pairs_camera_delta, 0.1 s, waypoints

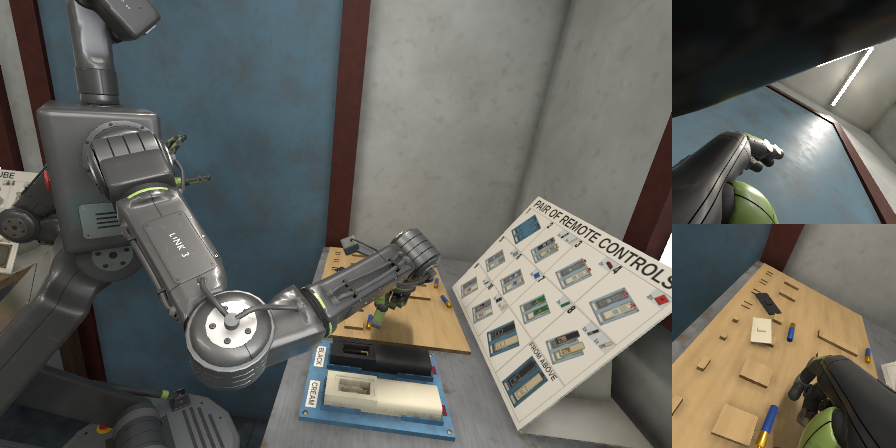R 80 187 706, -25 90 35, 20 -30 93, 31, tips 15 15 109, 16 79 109, 6 44 74, -10 40 66, -21 39 59. L -379 -174 922, 85 -50 13, 43 83 36, 96, tips 15 12 123, 21 -106 124, 4 -106 125, -13 -107 122, -28 -104 102. Base. Camera 435, 8 -94 -33

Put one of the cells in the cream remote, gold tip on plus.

R: position x=-7 y=+9 z=+4 grip=+1 thumb thumb_x=+0 thumb_y=-1 thumb_z=+0 index index_x=+0 index_y=+1 index_z=+0 middle middle_x=+0 middle_y=+0 middle_z=+0 ring ring_x=+0 ring_y=+0 ring_z=+0 little little_x=+1 little_y=+0 little_z=+0 | L: position x=+0 y=+0 z=+0 rotation rx=-0.7 ry=-0.3 rz=+0.5 thumb thumb_x=+0 thumb_y=+0 thumb_z=+0 index index_x=+0 index_y=+0 index_z=+0 middle middle_x=+0 middle_y=+0 middle_z=+0 ring ring_x=+0 ring_y=+0 ring_z=+0 | base forward=+0 left=+0 turn_left=+0.1
